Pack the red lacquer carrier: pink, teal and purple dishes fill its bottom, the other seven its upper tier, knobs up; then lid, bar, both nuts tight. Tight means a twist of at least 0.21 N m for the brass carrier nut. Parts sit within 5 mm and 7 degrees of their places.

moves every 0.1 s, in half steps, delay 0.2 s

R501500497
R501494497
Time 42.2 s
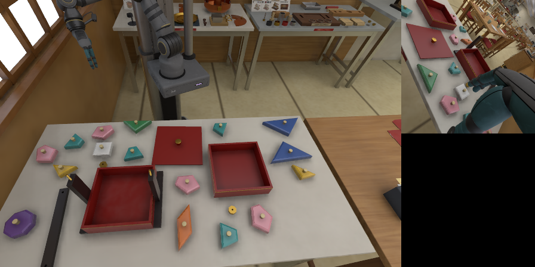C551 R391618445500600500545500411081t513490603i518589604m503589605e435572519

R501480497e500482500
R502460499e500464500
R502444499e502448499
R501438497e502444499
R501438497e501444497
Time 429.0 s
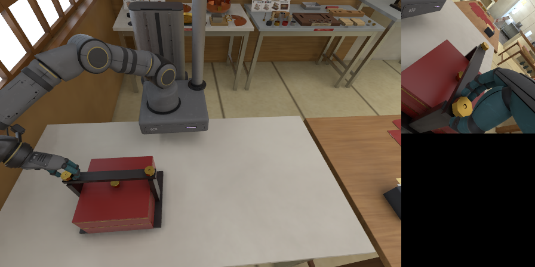C551 R408636320500600500600500498034t513516604i520562605m505563605e428573378

R502498499500506500500t500504500i500495500m500495500
R502498499500506500500t500499500i500495500m500498500
R500500500500530500500t500506498i500498499m500498499
R500500500500568500500t501516496i499495498m500494498
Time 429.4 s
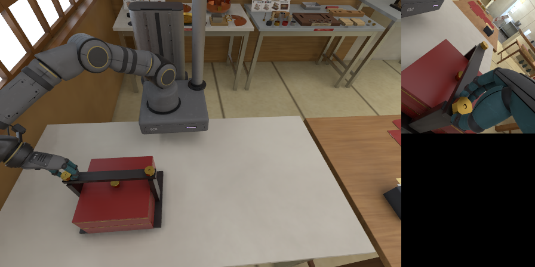C551 R408636320500600500600500496024t513519605i520556606m506557606e429573378

R499498498500604500500t502523493i498492497m499491496
R499498498500626500500
R499498498500634500500t502522493i499490497m499490496
R499498498500636500500t502523492i499489497m500489496
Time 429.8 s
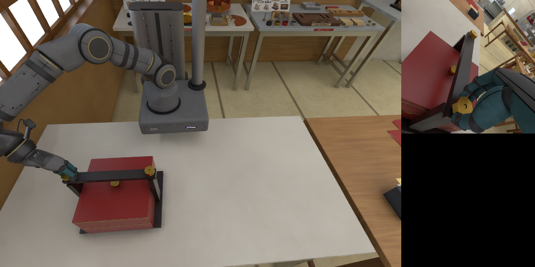C551 R408636320500600500594500467022t513521604i520555605m506556605e430567383

R499498498500636500500t502524492
R500498500500636500500
R498498501498612501500
R498498501498572501500
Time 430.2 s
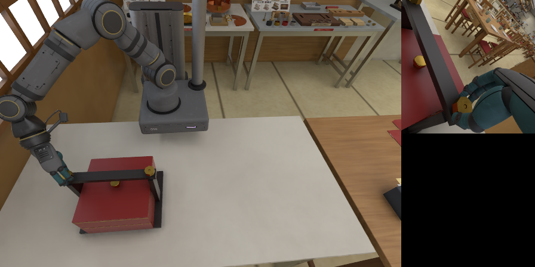C551 R408636320500600501536501407021t513522604i521554605m506556605e444553395

hold
hold
Rt505523492m499487495
hold
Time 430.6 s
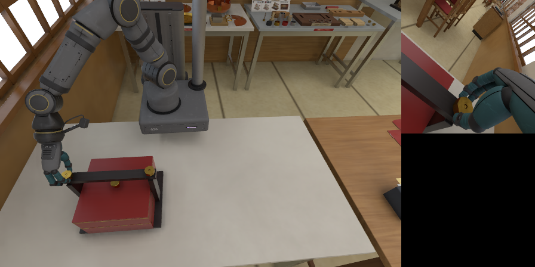C551 R408636320500600500496500400021t511522604i521555605m506557605e450550398

R497498499500504500500
R497498499500524500500
R497498499500548500500
R498500501500566500500
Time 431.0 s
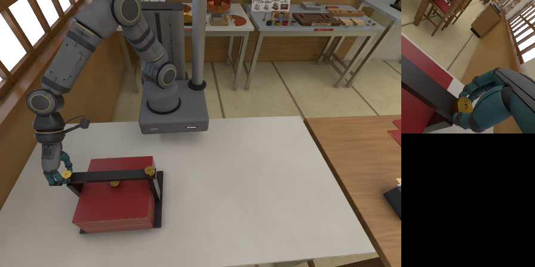C551 R408636320500600500494500400021t512522604i521555605m506557605e450550398

R498500501500576500500
R498500501500578500500
R500500500500578500500
R498500501500578500500t507523492i497489496m499486494
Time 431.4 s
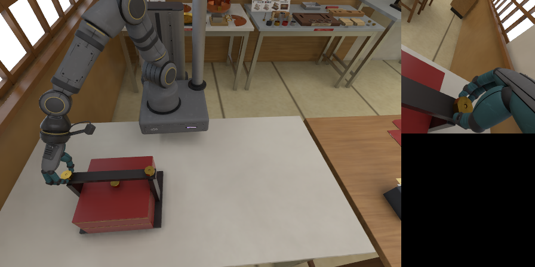C551 R408636320501600500459501409021t511523604i521555605m506557605e456548398

R498500501501580502500
R496498502501582502500t511522492e573518451
R497498499502582504500
R497496499502582504500t513522492i497488496
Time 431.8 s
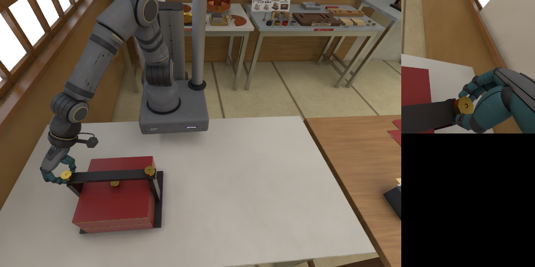C551 R408636320502600500424501435020t507524604i521555605m505557605e466549393

R499498498502580504500
R500498500501580502500t515522492
R500498500501576502500
R500498500501556502500t518523492i496488496
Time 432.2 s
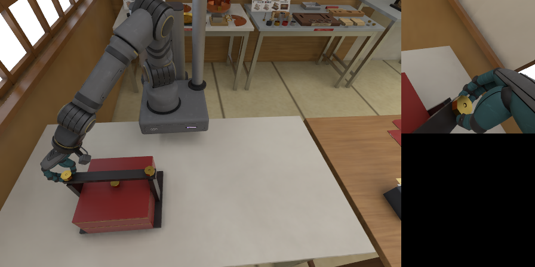C551 R408636320501600500403501474019t506524603i522555605m505556605e476555384

hold
R501498497500514500500t519523491i496486495m500490496
Rm500494498
hold
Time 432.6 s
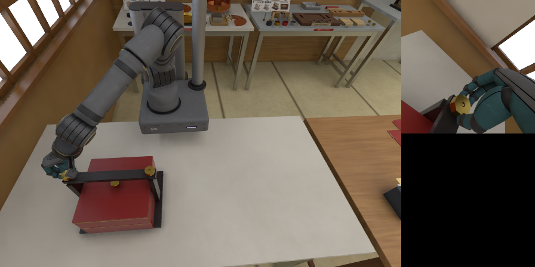C551 R407636321500600500400500502017t507524603i520556605m505552603e479558379

hold
R501500490500522500500
R501500490500546500500
R501498490500564500500
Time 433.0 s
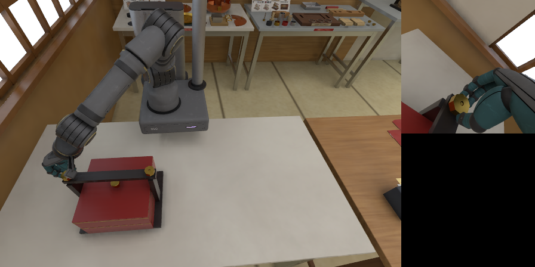C551 R408636321500600500400500504016t508525603i521556605m505551603e479559379

R500498488500570500500
R500500488499572498500t508520493i498489496
R500500488499572498500
R499500489499572498500t511520493i497486496m500492497
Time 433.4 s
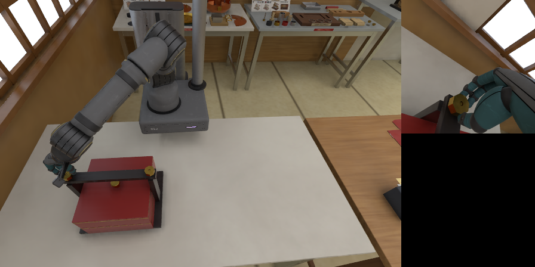C551 R408636322500600500407499538013t505527602i521555605m505550603e480566370

R500498491500572500500
R499498489500572500500
R496500489499568498500t513515495i497486496m499492497
R497502490499548498500
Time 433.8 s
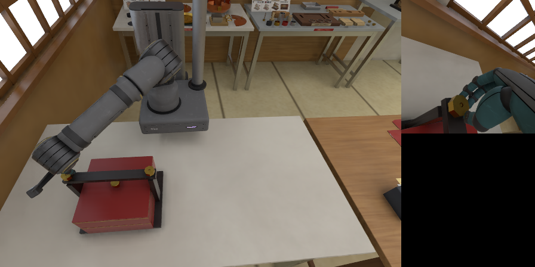C551 R408636322499600500430499572004t501534600i521553605m505549603e476574363

R499502489499526498500
Ri498487496m500492497
hold
hold
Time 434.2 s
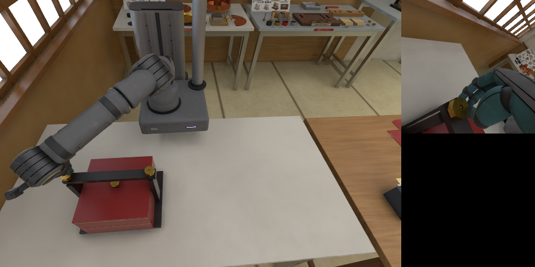C551 R408636321499600500451499587000t501541598i520551605m504548603e471578360

hold
R499484489
R499468489
R499458489t512508499i497487495m500490496
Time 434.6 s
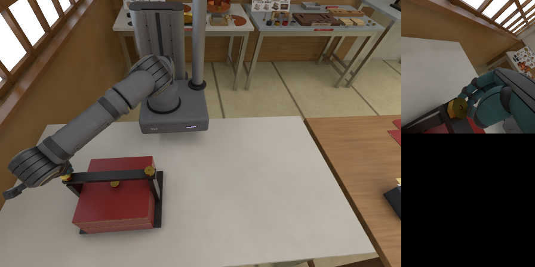C551 R408636321499600500452499588000t502542597i521550605m505547604e471578360

R501458490
R501472497t506506498
R500500500500500500500t506508497i499496499m499487494
hold
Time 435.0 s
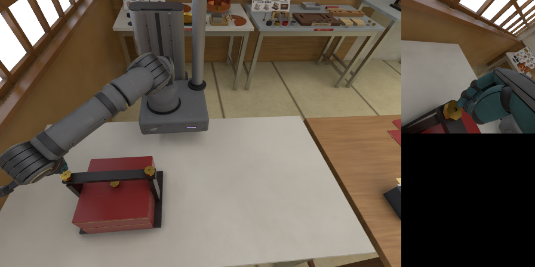C551 R408629320500600500452500588000t509544599i519539602m506548606e470576361

hold
Rt505509496i499496499m496487493
Rt505510495
Rm497486493
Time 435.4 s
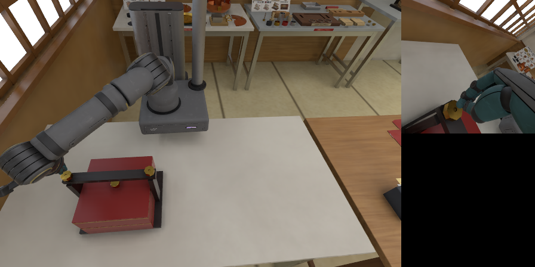C551 R408630320499600500452500588000t510544599i519539602m508548606e470577361

R498500501500486500500t505504498i500501500m500491495
R500500500500466500500t504488503i501513502m500504498
R500498500500434500500t502472505i502523503m499515499
R499498498500404500500t502469505i501524502m500516499
